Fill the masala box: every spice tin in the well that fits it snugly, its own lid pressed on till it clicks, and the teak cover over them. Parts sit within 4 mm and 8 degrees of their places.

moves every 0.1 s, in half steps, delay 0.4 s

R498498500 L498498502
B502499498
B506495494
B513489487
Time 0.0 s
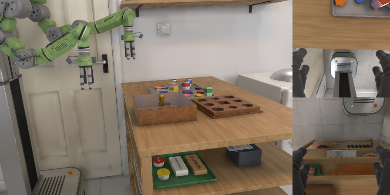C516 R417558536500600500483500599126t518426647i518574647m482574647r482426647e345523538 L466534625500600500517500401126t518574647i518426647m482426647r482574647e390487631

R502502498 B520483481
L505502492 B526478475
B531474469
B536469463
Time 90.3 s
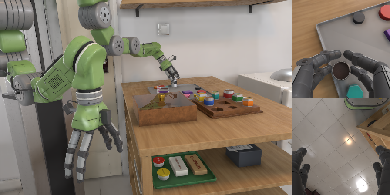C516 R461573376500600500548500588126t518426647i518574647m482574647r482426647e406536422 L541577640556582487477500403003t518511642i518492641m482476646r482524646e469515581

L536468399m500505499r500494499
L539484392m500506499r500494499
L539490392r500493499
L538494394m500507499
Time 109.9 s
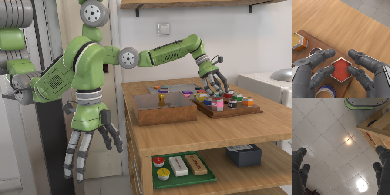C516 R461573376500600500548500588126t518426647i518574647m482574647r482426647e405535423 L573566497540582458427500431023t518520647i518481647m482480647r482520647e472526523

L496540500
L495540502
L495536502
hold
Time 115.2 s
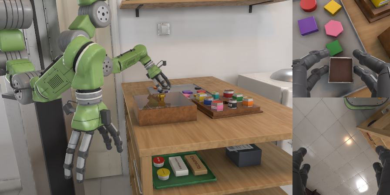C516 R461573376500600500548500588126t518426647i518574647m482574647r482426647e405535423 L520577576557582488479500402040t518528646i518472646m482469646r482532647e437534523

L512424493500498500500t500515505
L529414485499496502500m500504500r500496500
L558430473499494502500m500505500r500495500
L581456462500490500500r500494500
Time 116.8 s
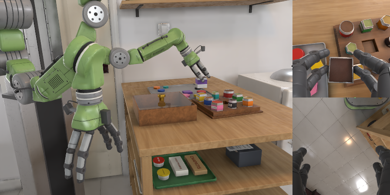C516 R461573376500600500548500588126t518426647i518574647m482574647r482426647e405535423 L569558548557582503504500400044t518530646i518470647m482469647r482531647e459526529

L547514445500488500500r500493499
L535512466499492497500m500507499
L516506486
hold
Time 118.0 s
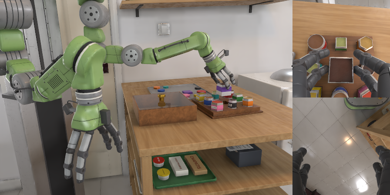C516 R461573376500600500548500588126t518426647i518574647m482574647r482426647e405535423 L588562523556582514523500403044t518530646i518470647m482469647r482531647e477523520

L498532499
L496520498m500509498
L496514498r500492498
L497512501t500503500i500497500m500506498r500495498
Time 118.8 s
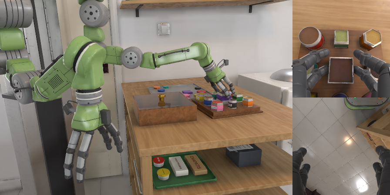C516 R461573376500600500548500588126t518426647i518574647m482574647r482426647e405535423 L589573523556582514523500403044t518530646i518470647m482469647r482531646e476525520

Lm500494501r500505501
L496492500r500504501
L497478501
L498462499t500497500i500503500m500503500r500497500
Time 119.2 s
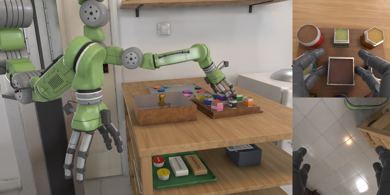C516 R461573376500600500548500588126t518426647i518574647m482574647r482426647e405535423 L589575523556582514523500403063t518539646i518461647m482465646r482535646e476526520

L498458499t500492500i500508500m500509500r500491500
L497464501t500488500i500512500m500512500r500488500
L497476501t500488500i500512500m500512500r500488500
Lt500488500i500512500m500512500r500488500
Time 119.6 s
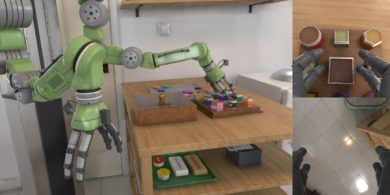C516 R461573376500600500548500588126t518426647i518574647m482574647r482426647e405535423 L589572523556582514523500403064t518540646i518460647m482461647r482539647e476525520

Lt500497499i500505499m500506499r500494499
Lt500485495i500523492m500523492r500477492
Lt500497500i500504500m500504500r500497500
Lt500492498i500511497m500511497r500489497
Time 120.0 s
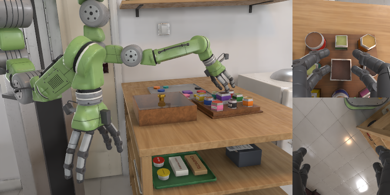C516 R461573376500600500548500588126t518426647i518574647m482574647r482426647e405535423 L588566523556582514523500403039t518527647i518472647m482473647r482527647e477523520

Lt500505503i500494504m500493504r500507504
Lt500503502m500494502
Lr500507502
hold
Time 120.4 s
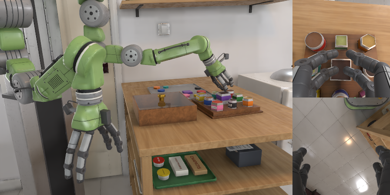C516 R461573376500600500548500588126t518426647i518574647m482574647r482426647e405535423 L588566523556582514523500403015t518517645i518485644m482487644r482514644e477523520

L500500500
Li500499500
L497510501
L496522500
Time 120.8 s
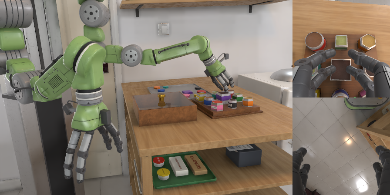C516 R461573376500600500548500588126t518426647i518574647m482574647r482426647e405535423 L588566523556582514523500403022t518520647i518482647m482481646r482519647e477523520

L496528500
L496536500
L496540500
L496540500r500501501
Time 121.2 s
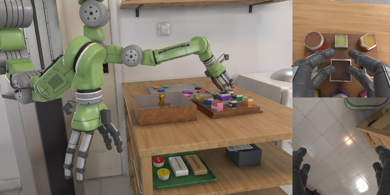C516 R461573376500600500548500588126t518426647i518574647m482574647r482426647e405535423 L589567523556582514523500403023t518520647i518481647m482481646r482519646e477523520

L496536500
Lm500501502r500501502
L495536502m500501502
Lr500502502
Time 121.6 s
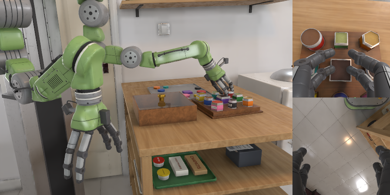C516 R461573376500600500548500588126t518426647i518574647m482574647r482426647e405535423 L589571523557581514523500403023t518520647i518480647m482480646r482519646e476525520

Lr500502502
L496522503
L497502501t500501500i500498500m500499502r500504502
L497490501t500507500i500493500m500492502r500511502
L496480503t500512500i500487500m500484501r500519501
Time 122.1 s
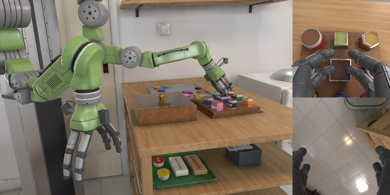C516 R461573376500600500548500588126t518426647i518574647m482574647r482426647e405535423 L589571523557581514523500403023t518520647i518480647m482480646r482519646e477525520

L494472517t500516500i500484500m500480499r500522499
L490472535t500513500i500486500m500486499r500513499
L485480564m500493499r500505499
L484488588500498500500r500499499
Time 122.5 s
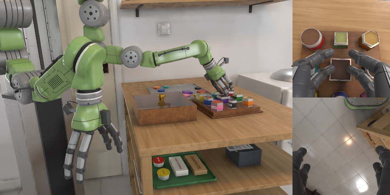C516 R461573376500600500548500588126t518426647i518574647m482574647r482426647e405535423 L589570523556582514523500403027t518522647i518478647m482479648r482522648e477524520

L484494601
L482498605500496500500
L481496607
L480496606
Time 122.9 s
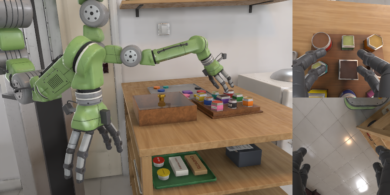C516 R461573376500600500548500588126t518426647i518574647m482574647r482426647e405535423 L587565530556582514523500403060t518538647i518462647m482461647r482540647e475523522

L480502606500498500500
L480508604500496500500
L480520601
L481530598503496499500
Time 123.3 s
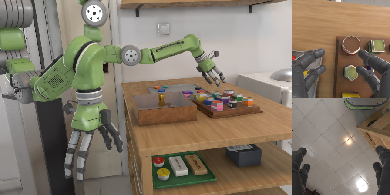C516 R461573376500600500548500588126t518426647i518574647m482574647r482426647e405535423 L584565550556582514525500403062t518539647i518461647m482461647r482539646e473523529

L483542590
L485550577
L488546556500498500500
L490536535
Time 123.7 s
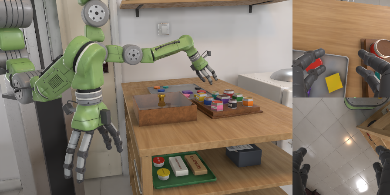C516 R461573376500600500548500588126t518426647i518574647m482574647r482426647e405535423 L580567575555582515527499404062t518539647i518461647m482461647r482539646e474523537

L494518517
L496506505
hold
hold
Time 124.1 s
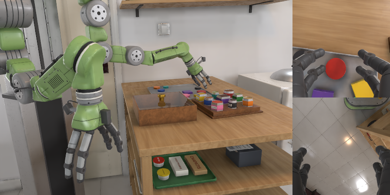C516 R461573376500600500548500588126t518426647i518574647m482574647r482426647e405535423 L577577592555582516528500404062t518539647i518461647m482461647r482539646e475525544

hold
hold
L498512499
L498524499
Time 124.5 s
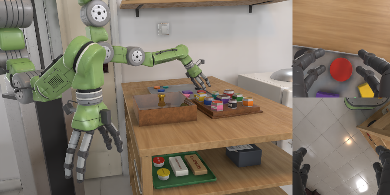C516 R461573376500600500548500588126t518426647i518574647m482574647r482426647e405535423 L577580594555582516529500404062t518539647i518461647m482461647r482539646e475526545

L498528499
L498522499
L496512498
hold
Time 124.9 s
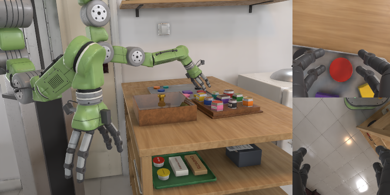C516 R461573376500600500548500588126t518426647i518574647m482574647r482426647e405535423 L577582594555582516529500404062t518539647i518461647m482461647r482539646e476526545

hold
Lt500497500i500503500m500503500r500497501
Lt500495500i500505500m500505500r500495501
Lt500495500r500495500
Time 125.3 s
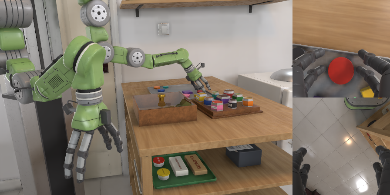C516 R461573376500600500548500588126t518426647i518574647m482574647r482426647e405535423 L577585594555582517529500404062t518539647i518461647m482461647r482539646e476528545

Lt500495500i500505500m500505500r500495500
Lt500496500i500505500m500505500r500495500
Lm500505500r500495500
Lt500496499i500506499m500506499r500494499
Lt500491497i500513496m500513497r500486497
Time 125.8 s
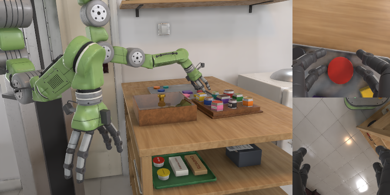C516 R461573376500600500548500588126t518426647i518574647m482574647r482426647e405535423 L577585594555582516529500404054t518535647i518465647m482463647r482537647e476528545

L496502500t500500499i500499500m500504500r500496500
L496482500t500503501i500496501m500504500
L500460496m500504500
L511436477m500505500r500495500
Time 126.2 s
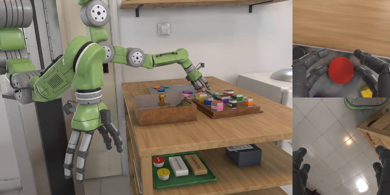C516 R461573376500600500548500588126t518426647i518574647m482574647r482426647e405535423 L577585594555582517529500404045t518531647i518470647m482465647r482534647e476528545

L523432453m500506500
L533444432r500494500
L542462418m500507499r500494499
L548474410m500507499r500493499
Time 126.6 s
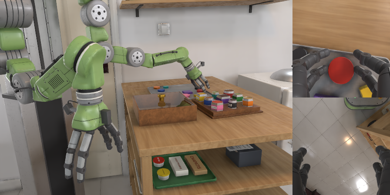C516 R461573376500600500548501588126t518426647i518574647m482574647r482426647e405535423 L577582594555582516529500404044t518530647i518470647m482466647r482534647e476527545

L549480408m500508499
L546484409m500508498r500492498
L546486411m500509498
L544490415r500491498
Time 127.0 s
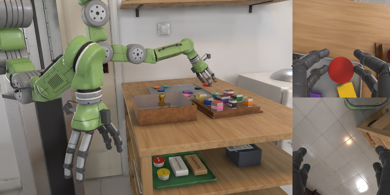C516 R461573376500600500548500588126t518426647i518574647m482574647r482426647e405535423 L584570581555582517529500404045t518531647i518470647m482466647r482534647e479523540

L539496419m500509498
L531502437m500510498r500490498
L520506459
L510502480m500511498r500489498
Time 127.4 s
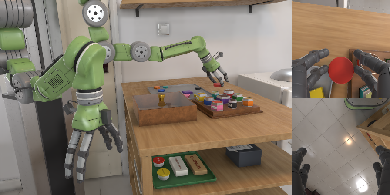C516 R461573376500600500548501588126t518426647i518574647m482574647r482426647e405535423 L594567564555582517529500404045t518531647i518470647m482467647r482533647e485520534

hold
hold
Lm500512498r500488498
hold
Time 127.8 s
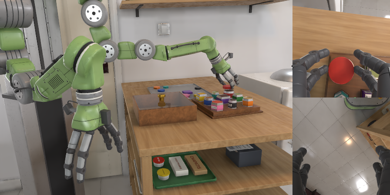C516 R461573376500600500548500588126t518426647i518574647m482574647r482426647e405535423 L602568548555582517529500404045t518531647i518470647m482467647r482533647e491517529

Lr500487497
L497506501m500513497
L497514501
L497516501m500514497r500486497
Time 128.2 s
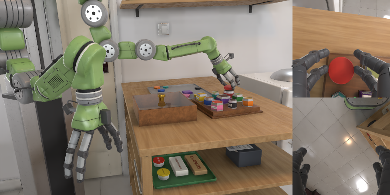C516 R461573376500600500548500588126t518426647i518574647m482574647r482426647e405535423 L603568547555582516529500404045t518531647i518470647m482467647r482533647e491517528

L497512501
L498508499500510500500
L496506498500524500500m500515497r500485497
L496506498500532500500
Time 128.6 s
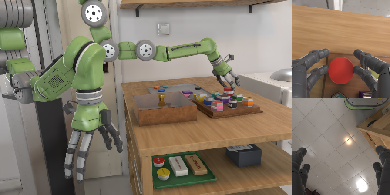C516 R461573376500600500548500588126t518426647i518574647m482574647r482426647e405535423 L603570547555582516529500404045t518531647i518470647m482467647r482533647e491518529

L496506498500534500500
L498500499500534500500m500516497r500484497
L496498498500534500500m500516496
L496498498500534500500m500517496
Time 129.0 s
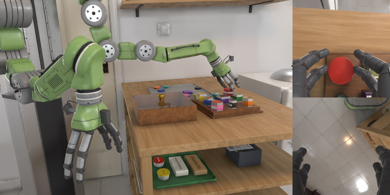C516 R461573376500600500548500588126t518426647i518574647m482574647r482426647e405535423 L603572547556582510518500402045t518531647i518470647m482467647r482533647e491519530

L496500498500532500500t500502500i500498500m500515497r500484497
hold
L496502500500498500500m500514497r500484496
Lt500506500i500493500m500507498r500490497
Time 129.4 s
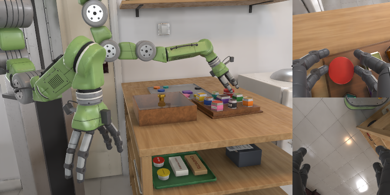C516 R461573376500600500548500588126t518426647i518574647m482574647r482426647e405535423 L603572546557582498497500400045t518531647i518470647m482467647r482533647e491519533

L494502499500496500500t500510500i500490500m500502499r500495498
Lm500501499r500497498
Lm500499499r500499499
Lt500501500m500498500r500500499
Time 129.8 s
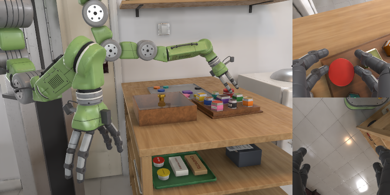C516 R461573376500600500548500588126t518426647i518574647m482574647r482426647e405535423 L603572546557582491485500401048t518532647i518468647m482468646r482533647e492519535

Lm500497500r500501500
Lm500496500r500502500
Lm500494501r500503501
Lr500504501
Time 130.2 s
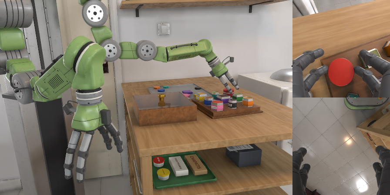C516 R461573376500600500548500588126t518426647i518574647m482574647r482426647e405535423 L603573546557582492486500401067t518542647i518459647m482466646r482534646e492519534

L498496499m500496501r500505501
L498488499m500498500
L498476499t500498500i500502500m500502500r500498500
L498472499t500493500i500507500m500508500r500491500
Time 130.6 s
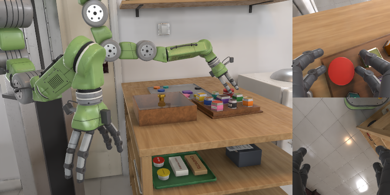C516 R461573376500600500548500588126t518426647i518574647m482574647r482426647e405535423 L603573546557582492486500401067t518542647i518458647m482461646r482537646e491519534

L496476498t500488500i500512500m500512500r500488500
L496484498t500488500i500512500m500512500r500488500
Lt500488500i500512500m500511500r500493500
Lt500494500i500505500m500505500r500494500
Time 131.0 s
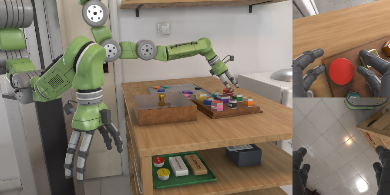C516 R461573376500600500548500588126t518426647i518574647m482574647r482426647e405535423 L603571546557582492486500401067t518542647i518459647m482459647r482541647e491518534

Lt500496500i500505500m500505500r500496500
Lt500494498i500508498m500508498r500491498
Lt500498499i500502499m500502499r500498499
Lt500501500i500501500m500499500r500501500
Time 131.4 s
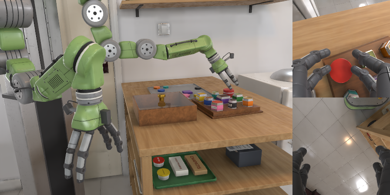C516 R461573376500600500548500588126t518426647i518574647m482574647r482426647e405535423 L603568546557582492486500401037t518526647i518473647m482473647r482527647e491517534

Lt500502501i500498501m500498501r500503501
L497498501
L496506500
L494516499
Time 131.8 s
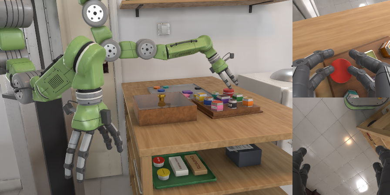C516 R461573376500600500548500588126t518426647i518574647m482574647r482426647e405535423 L603568546557582492486500401028t518522646i518478646m482478646r482521646e491517534

L494522499
L496526500
L496536500
L494544499
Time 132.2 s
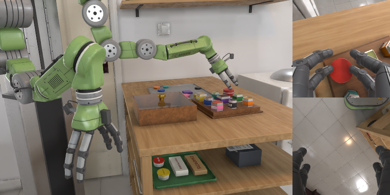C516 R461573376500600500548500588126t518426647i518574647m482574647r482426647e405535423 L603569546557582492486500401031t518523647i518476647m482477647r482524647e491517534

L493544501r500499501
Lm500500501
L493542501
hold
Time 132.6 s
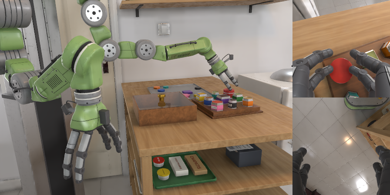C516 R461573376500600500548500588126t518426647i518574647m482574647r482426647e405535423 L603569546559581492486500401031t518523647i518476647m482477646r482524646e491518534

Lr500500502
L493524501
L495502502t500502500i500498500m500498501r500502502
L495490502t500508500i500492500m500492501r500509502
L495478502t500510500i500490500m500488501r500514501
L488470507500506500500m500491500r500514500
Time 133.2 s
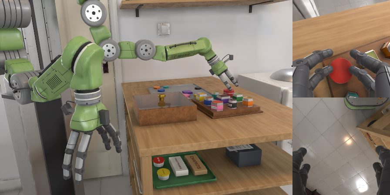C516 R461573376500600500548500588126t518426647i518574647m482574647r482426647e405535423 L603570546559581492487500401031t518523647i518476647m482476646r482523646e491519534

L475470515500514500500m500496499r500505499
L461480525500524500500m500500499r500500499
L451488536500532500500r500497499
L447494541500536500500
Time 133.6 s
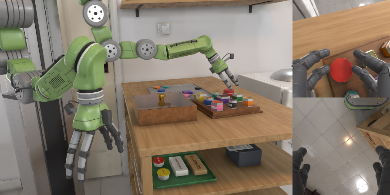C516 R462573376499600500548501588126t518426647i518574647m482574647r482426647e405535423 L603567546557582492486500401047t518532647i518469647m482468647r482532648e491517534

L446498543500536500500r500499500
L443504544500538500500
L441510544500538500500
L441520543500538500500
